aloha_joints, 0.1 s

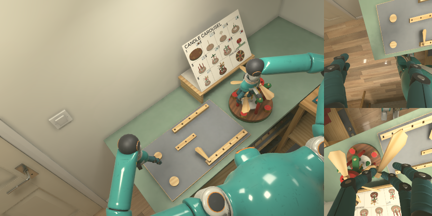R joints 117 67 -80 111 109 -93 -21, 418 -167 272, 11 -6 -99, 1 100 -6, 21, tips 0 -12 145, 12 41 146, -12 13 148. L joints 116 117 -76 121 -61 108 -58, 270 418 314, 1 1 -100, 0 -100 -1, 126, tips 0 75 145, 12 -74 147, -12 -74 147. Torso joints 476. Base. Camera -156 355 1286, 57 -10 -82, -37 -92 -14
[2.019, 2.050, -1.328, 2.106, -1.062, 1.892, -1.007, 1.00, 0.000, 0.075, 0.145, 0.012, -0.074, 0.147, -0.012, -0.074, 0.147, 2.042, 1.175, -1.388, 1.939, 1.904, -1.623, -0.365, 0.17, 0.000, -0.012, 0.145, 0.012, 0.041, 0.146, -0.012, 0.013, 0.148, 0.476, 0.000, 0.000, 0.000]

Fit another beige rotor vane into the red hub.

[2.019, 2.050, -1.328, 2.107, -1.062, 1.893, -1.007, 1.00, 0.000, 0.075, 0.145, 0.012, -0.074, 0.147, -0.012, -0.074, 0.147, 2.008, 1.250, -1.358, 1.883, 1.910, -1.643, -0.818, 0.14, 0.000, -0.009, 0.145, 0.012, 0.041, 0.146, -0.012, 0.010, 0.147, 0.476, 0.000, 0.000, 0.000]
